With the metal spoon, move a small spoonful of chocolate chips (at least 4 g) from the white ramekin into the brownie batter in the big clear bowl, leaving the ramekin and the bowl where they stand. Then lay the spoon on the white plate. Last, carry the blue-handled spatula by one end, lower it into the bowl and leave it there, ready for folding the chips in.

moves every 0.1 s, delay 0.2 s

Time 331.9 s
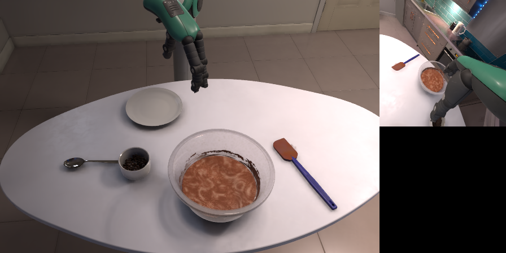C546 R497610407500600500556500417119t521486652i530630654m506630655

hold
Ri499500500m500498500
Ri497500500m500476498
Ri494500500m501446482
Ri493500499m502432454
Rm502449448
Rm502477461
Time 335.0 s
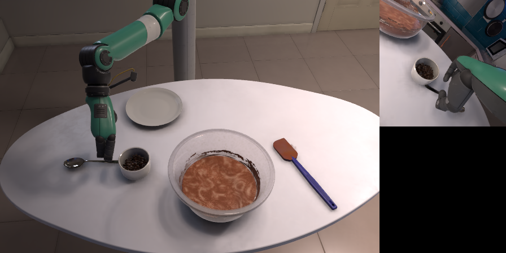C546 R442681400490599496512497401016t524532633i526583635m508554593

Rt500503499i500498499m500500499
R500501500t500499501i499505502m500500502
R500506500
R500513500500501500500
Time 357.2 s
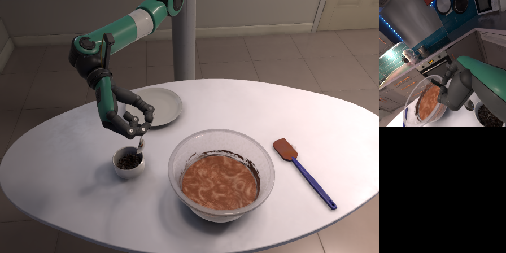C546 R477640386586546479473506404000t525544634i528567635m509555584

R496519502
R494527503499501500500
R493531503
R495531503499501501500
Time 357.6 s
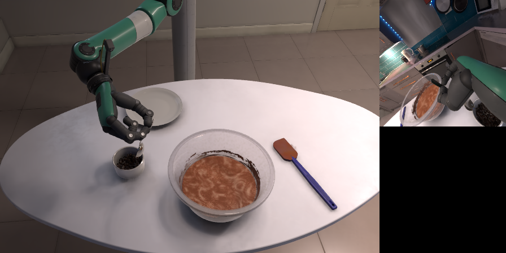C546 R476645386586546479473506404000t525544634i528567635m509555584

R497526502500501503500
R501519501501500505500
R505513499502498508500
R508510500504497511500
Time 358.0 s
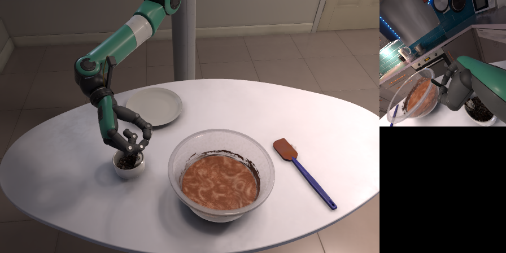C546 R474658388585548478472505404000t525544634i528567635m509555584

R509509500504496512500
R509509501504495512500
R509509501504496512500
R507509502503496512500
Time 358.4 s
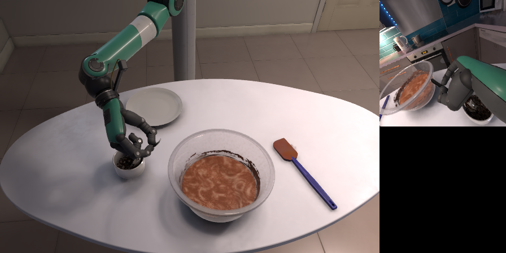C546 R477663388577562485476505403000t525544634i528568636m509555584

R505509502502496511500
R504509501502497510500
R505509502502497510500
R504509502502498510500
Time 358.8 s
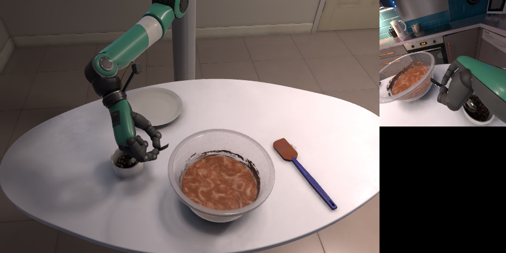C546 R479668389565575492481506402000t525544633i528568636m509555584

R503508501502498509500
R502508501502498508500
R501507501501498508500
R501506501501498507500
